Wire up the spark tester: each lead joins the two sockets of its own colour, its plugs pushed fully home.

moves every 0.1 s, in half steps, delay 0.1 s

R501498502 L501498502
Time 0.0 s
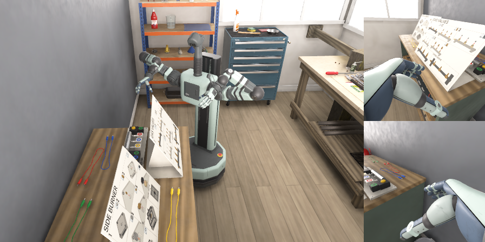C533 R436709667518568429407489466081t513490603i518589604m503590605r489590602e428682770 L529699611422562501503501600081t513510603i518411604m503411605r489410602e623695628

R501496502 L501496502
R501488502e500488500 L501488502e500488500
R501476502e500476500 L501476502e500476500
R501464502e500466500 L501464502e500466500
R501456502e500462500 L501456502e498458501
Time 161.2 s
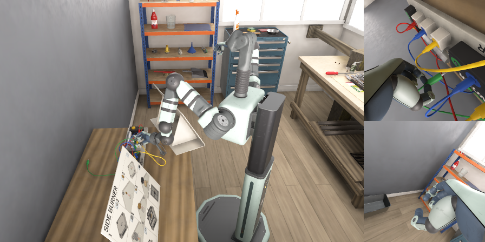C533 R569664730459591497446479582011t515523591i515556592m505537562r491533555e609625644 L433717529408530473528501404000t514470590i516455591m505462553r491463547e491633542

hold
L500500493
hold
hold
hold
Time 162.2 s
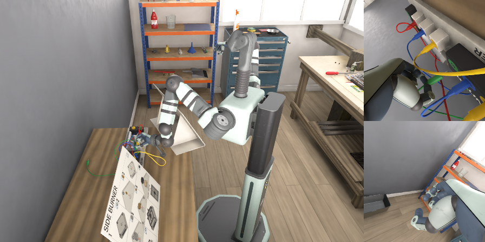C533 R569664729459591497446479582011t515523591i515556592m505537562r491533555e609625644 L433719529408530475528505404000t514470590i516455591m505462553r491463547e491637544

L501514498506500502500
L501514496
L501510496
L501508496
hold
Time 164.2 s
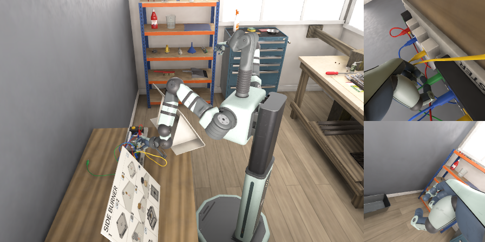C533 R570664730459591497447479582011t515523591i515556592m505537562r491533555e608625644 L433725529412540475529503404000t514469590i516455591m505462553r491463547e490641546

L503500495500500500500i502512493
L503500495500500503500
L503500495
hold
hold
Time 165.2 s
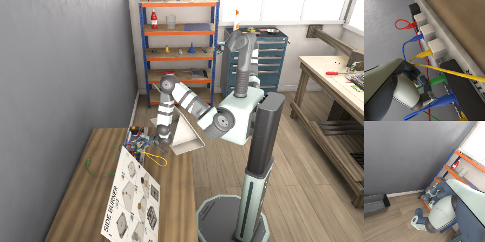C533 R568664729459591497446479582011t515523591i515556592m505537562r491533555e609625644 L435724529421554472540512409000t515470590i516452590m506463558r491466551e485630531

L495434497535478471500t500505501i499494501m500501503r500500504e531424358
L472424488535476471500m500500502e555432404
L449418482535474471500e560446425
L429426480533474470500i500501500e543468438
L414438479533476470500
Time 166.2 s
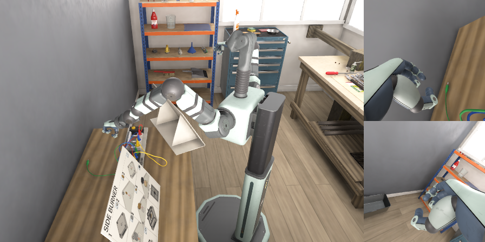C533 R569664729459591497446479582011t515523591i515556592m505537562r491533555e609625644 L402699523470595498586526456010t515477591i514445592m506463562r491466556e490615487

L413546474532462486500
L423560471534462487500
L430572471534462487500
L441580473531462487500
L449584475531462487500
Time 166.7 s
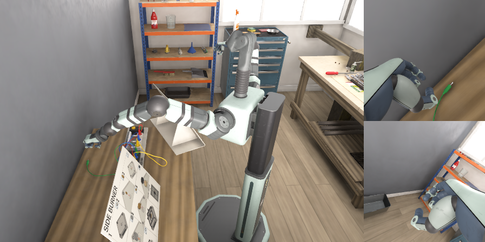C533 R569664729459591497446479582011t515523591i515556592m505537562r491533555e609625644 L380715517481596519598520497010t515477591i514445592m506463562r491466556e474635487

L459582481532462486500
L469574488534462487500
L481556496528466488500
L490542500521474490500
L498522503513486495500
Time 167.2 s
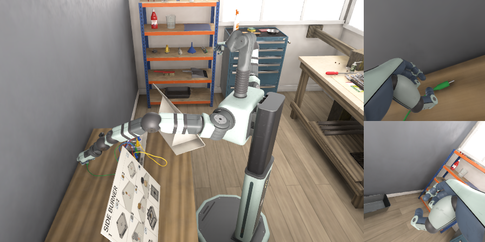C533 R568664729459591497446479582011t515523591i515556592m505537562r491533555e609625644 L371734515483590539594503534010t515477591i514445592m506463562r491466556e466657490

L502508501506494499500
hold
hold
hold
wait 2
L503496502
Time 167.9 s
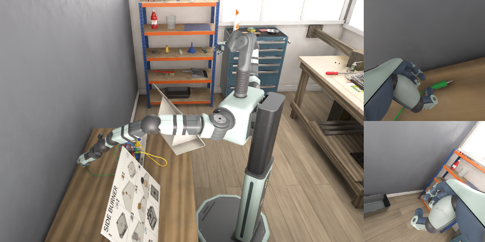C533 R569664729459591497446479582011t515523591i515556592m505537562r491533555e609625644 L371737516483589542592500538010t515477591i514445592m506463562r491466556e465660491

hold
hold
hold
L494514498500498500500
L488528499502496501500
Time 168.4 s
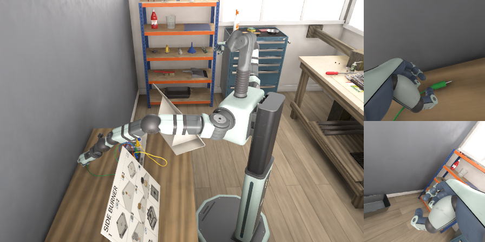C533 R569664729459591497446479582011t515523591i515556592m505537562r491533555e609625644 L371736516482589542592500538010t515477591i514445592m506463562r491466556e465660492

L491532503502496501500
L497528505
L500522503
L502518501
L503510500
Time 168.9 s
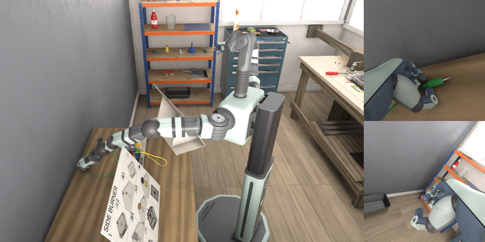C533 R569664729459591497446479582011t515523591i515556592m505537562r491533555e609625644 L369744517481589542592500540010t515477591i514445591m506463562r491466556e464669495

hold
Li500499500
Lt499500500
Lt499499501i500501501
Lt499496501i500504501
hold
Lt500496500i501505500
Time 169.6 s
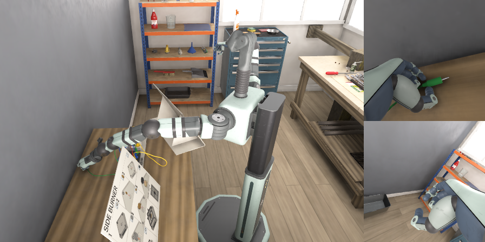C533 R569664729459591497446479582011t515523591i515556592m505537562r491533555e609625644 L369744517481588542592501540009t515476590i515446592m506463562r491466556e464670496

Li501505500
Li501505500
Lt499498500i500505500
Lt500500499i500502499
Lt500494497i501506496m500500498r500500498
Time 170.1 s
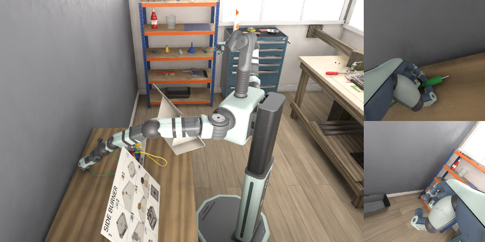C533 R569664729459591497446479582011t515523591i515556592m505537562r491533555e609625644 L369744517481588542592501540002t515473590i516453592m506463562r491466556e464670496

Lt501490494i502510493m500500497
Lt501487494i502512493r500500497
Lt501488495m500500497
Lr500500498
Li501510495m500500497r500500498
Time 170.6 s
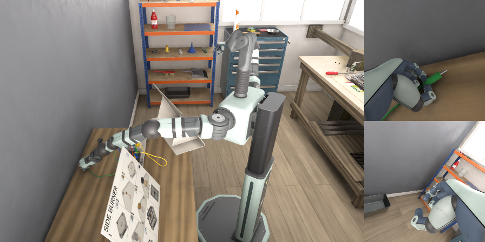C533 R569664729459591497446479582011t515523591i515556592m505537562r491533555e609625644 L369745517481589542592500540000t515470589i517456590m506463559r491466553e464670496

Lt501489495r500500498
L501496496
L502484497t501488495i502510494m500500498r500499498
L502462497t501490496i502509495m500500498r500499498
L502440497t501494498i501506497m500500498r500499498
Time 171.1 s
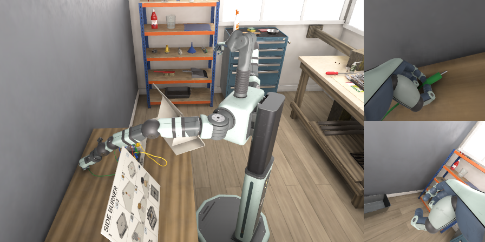C533 R568664729459591497446479582011t515523591i515556592m505537562r491533555e609625644 L369744517481589542592500540000t515470589i516456591m506463556r491466550e464669496

L504428498t501495499i501505498m500499498r500499498
L504424498t501495498
L504434501
L506454502t501494497i501506497r500499499
L506476502
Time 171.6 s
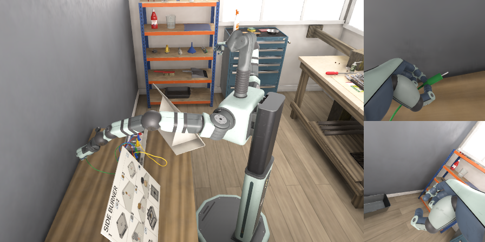C533 R569664729459591497446479582011t515523591i515556592m505537562r491533555e609625644 L369726517481589542592500540000t514471590i516456592m506462553r491464547e466655492

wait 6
L502500497
hold
hold
hold
L506478502494510508500
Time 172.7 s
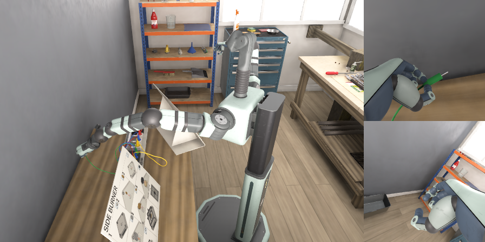C533 R569664729459591497446479582011t515523591i515556592m505537562r491533555e609625644 L370723518481589542592500540000t514471590i516456592m506462553r491463547e466653492

L510456510489522516500
L521434522483532525500
L530426533478538531500
L536426542477540533500
L541434550477542530500
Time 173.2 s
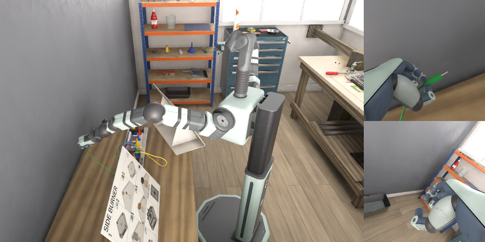C533 R569663729459591497446479582011t515523591i515556592m505537562r491533555e609625644 L373711522474590536596521518000t514471590i516456592m506462553r491463547e470641488

L544444555477542530500e523458494
L551454560477540533500e521464498
L555468565477540533500
L558478567477542533500
L559492566478542531500
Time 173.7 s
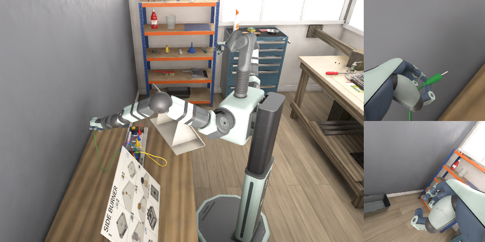C533 R569664729459591497446479582011t515523591i515556592m505537562r491533555e609625644 L385697538460587528584548474000t514471590i516456592m506462553r491463547e477629487

L560500568478542531500
L560506568475542532500
L561510567475540532500
L562512565476536534500
L562514565475532539500
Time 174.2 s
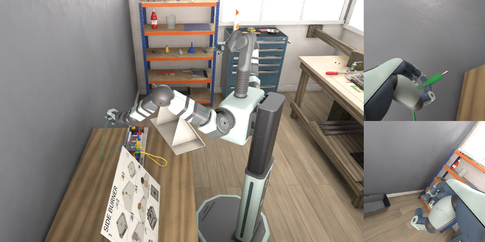C533 R569664729459591497446479582011t515523591i515556592m505537562r491533555e609625644 L401697558446579528550557435000t514471590i516456592m506462553r491463547e479626494

L564514566473530542500
L562514565473526542500
L564514566474524545500
L563514563474524545500e508510566
L564520559474524545500
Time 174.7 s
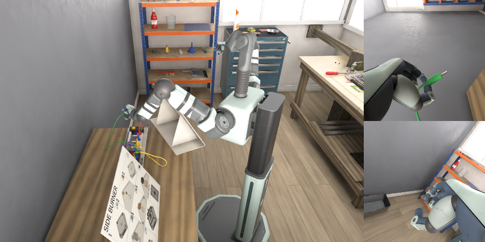C533 R569664730459591497446479582011t515523591i515556592m505537562r491533555e609625644 L417700576426561527508549413000t514471590i516456592m506462553r491463547e480626511

L561530552474524545500
L550544537474524545500
L534550521475522543500
L520544509479518537500
L512534501485514529500
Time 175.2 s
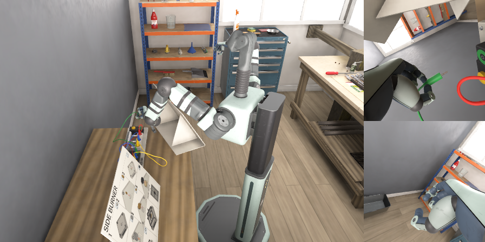C533 R569664730459591497446479582011t515523591i515556592m505537562r491533555e609625644 L431709590412534534472521406000t514471590i516456592m506462553r491463547e481634529

L505518496491508516500
hold
hold
L501498496500500500500
hold
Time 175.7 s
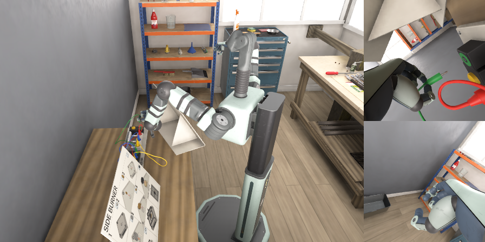C533 R569664729459591497446479582011t515523591i515556592m505537562r491533555e609625644 L433713590411525537464510407000t514471590i516456592m506462553r491463547e481640534

hold
L501506496500500497500
L501516496496500495500
L500522497496500492500
L500520497496500492500
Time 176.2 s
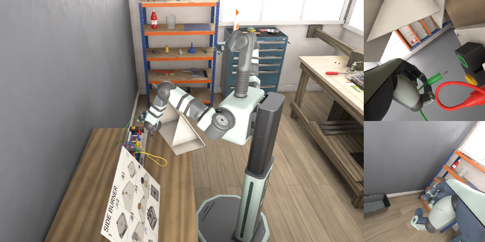C533 R569664730459591497446479582011t515523591i515556592m505537562r491533555e609625644 L433715590411527537464509407000t514471590i516456592m506462553r491463547e481640534

L501520496496500492500
L501520496496500492500
L501518496
L501514496500500497500
L500512497
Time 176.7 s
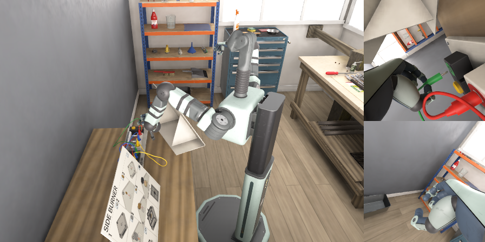C533 R569664730459591497446479582011t515523591i515556592m505537562r491533555e609625644 L432721590413534536465508407000t514470590i516456592m506462553r491463547e480642534

L500510497
hold
Lt501492497i501507496
Lt502491496i502509495
Lt502490495i502510494
Lt502488494i502511493
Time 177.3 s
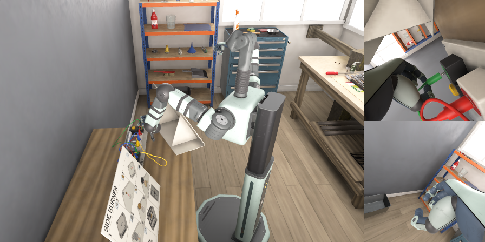C533 R569664730459591497446479582011t515523591i515556592m505537562r491533555e609625644 L432723590413535536465508407000t514470590i516456592m506462553r491463547e479643534

L502504497494500498500t502487493i503512492
L502506497487500494500
L501520496486500492500
L499536494492500494500
L497538493495500497500
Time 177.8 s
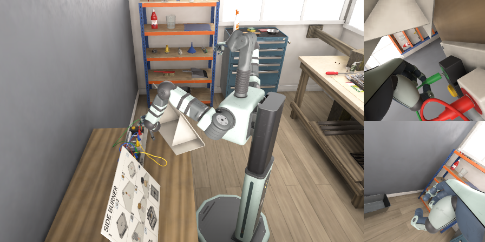C533 R569664729459591497446479582011t515523591i515556592m505537562r491533555e609625644 L433725590415540533465503406000t514469589i516456592m506462553r491463547e481641535

L497540491493500495500
L499536492
L501534491495502497500
L503518492498502499500
L506494495500500503500
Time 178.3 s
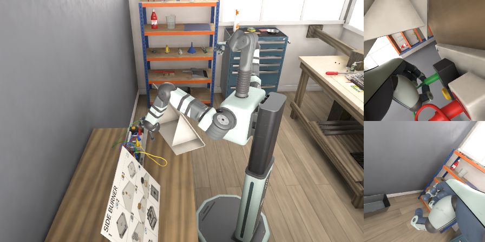C533 R569664729459591497447479582011t515523591i515556592m505537562r491533555e608625644 L432728590415542533465503406000t510468588i515454593m506462553r491463547e480643535

L508488496
L508490496
hold
Lt503490496i503512491
hold
